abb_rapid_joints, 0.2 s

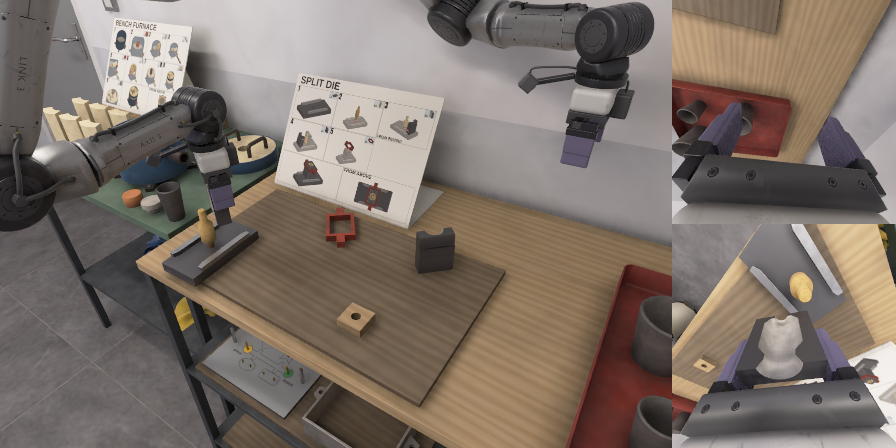R joints -9 32 -88 126 -8 -93 29, 0 -79 175, 1 0 -100, -85 53 -1, 70. L joints 41 23 -43 77 42 -97 32, 578 210 285, 0 0 -100, 0 100 0, 94. Torso joints 632. Base. Camera 660 -568 633, -50 65 -57, 82 57 -6
T_ROB_R: MoveAbsJ [-8.9,31.8,-87.9,125.6,-8.3,-93.5,29.5], vmax, fine, tool0;
T_ROB_R: g_MoveTo 70.0;
T_ROB_L: MoveAbsJ [41.4,23.5,-43.1,77.3,42.4,-97.0,31.8], vmax, fine, tool0;
T_ROB_L: g_MoveTo 94.0;
Set_torso [632.3];
Set_base [0.0,0.0,0.0];

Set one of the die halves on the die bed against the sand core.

T_ROB_R: MoveAbsJ [-5.3,24.7,-96.8,118.8,-8.2,-94.2,16.8], vmax, fine, tool0;
T_ROB_R: g_MoveTo 57.5;
Set_base [-0.2,0.0,0.0];
